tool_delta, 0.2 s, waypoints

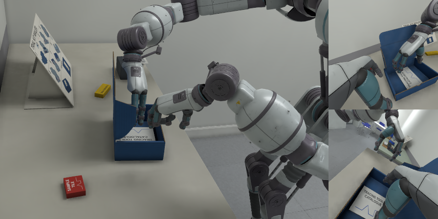R -31 652 1096, 0 100 1, 14 1 -99, 119, tips 21 -13 152, 30 123 155, 6 130 155. L 72 599 939, -4 94 35, 99 0 12, 51, tips 21 -9 153, 21 -107 155, 9 -54 93. Base. Camera 772, 5 50 86, 99 -10 0

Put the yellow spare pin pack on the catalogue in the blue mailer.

R507443497500500529487t500511501i500497499m500493500 L500501501500500500499t500499500i500500500m500500501 B500500500
